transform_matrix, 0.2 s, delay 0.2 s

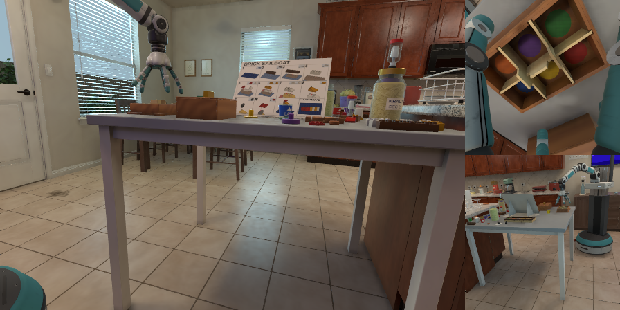R 772 -31 943, 0 0 -100, 50 -87 0, 158, tips 0 -90 147, 111 -36 130, 53 73 147, -53 73 147, -113 -37 129. Base. Camera 287 -1011 888, 67 71 -21, 73 -68 3
matrix: 0.867 0.498 0.000 0.772 0.498 -0.867 -0.002 -0.031 -0.001 0.001 -1.000 0.943; gripper: 0.158; thumb: 0.000 -0.090 0.147; index: 0.111 -0.036 0.130; middle: 0.053 0.073 0.147; ring: -0.053 0.073 0.147; little: -0.113 -0.037 0.129
base: 0.000 0.000 0.000

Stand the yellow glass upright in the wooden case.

matrix: 0.863 0.505 -0.002 0.762 0.505 -0.863 -0.002 -0.035 -0.003 0.001 -1.000 0.957; gripper: 0.153; thumb: 0.000 -0.083 0.147; index: 0.113 -0.037 0.129; middle: 0.048 0.067 0.147; ring: -0.049 0.067 0.147; little: -0.113 -0.036 0.129
